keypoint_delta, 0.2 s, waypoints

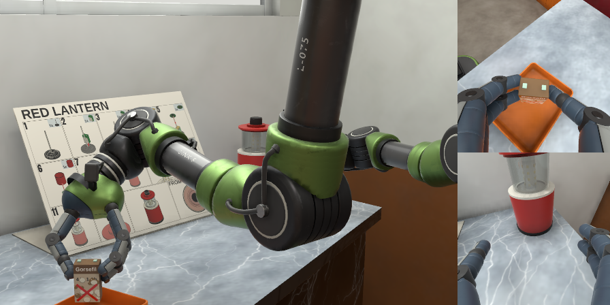R 135 359 1501, -46 38 80, 87 0 50, 118, tips 0 -68 146, 12 67 146, -12 67 146. L -196 343 838, 5 70 -72, -100 0 -7, 30, tips 0 23 144, 12 -23 146, -12 -23 146. Base. Camera 1095, 0 21 98, 100 0 0

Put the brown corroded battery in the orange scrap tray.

R500500500496500498504500502t500500500i500500500m500500500 L499514504516499500487499499t500485496i500512496m500512496 B500500500
